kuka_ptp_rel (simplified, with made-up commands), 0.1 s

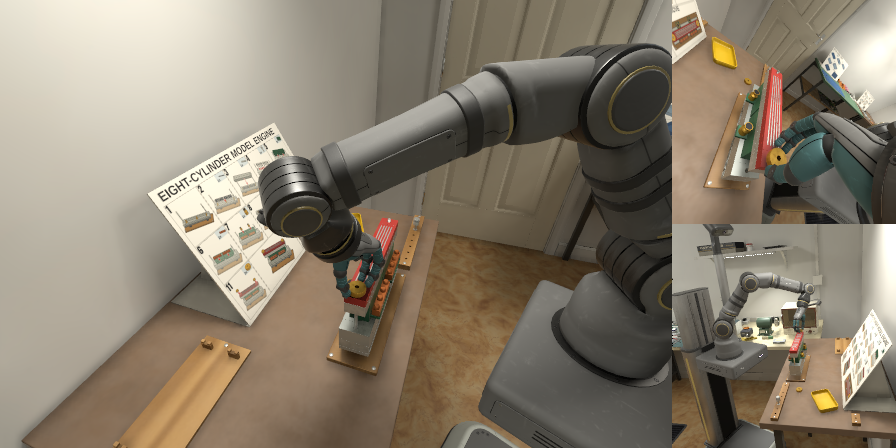R joints -37 30 13 82 -25 100 151, 374 232 173, 1 1 -100, -14 -99 -1, 26, tips 12 20 105, 20 59 106, 6 58 105. Torso joints 534. Base. Camera 151 532 521, 55 -63 -54, -76 -65 -1

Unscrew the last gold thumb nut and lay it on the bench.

PTP_REL {A1 -0.16, A2 -0.27, A3 -0.26, A4 0.39, A5 0.34, A6 -0.43, A7 0.89}
GRIP(8.6)
SET_thumb({thumb_x -0.4, thumb_y -1.8, thumb_z -0.9})
SET_index({index_x 0.0, index_y 1.9, index_z -1.0})
SET_middle({middle_x 0.0, middle_y 2.1, middle_z -1.0})
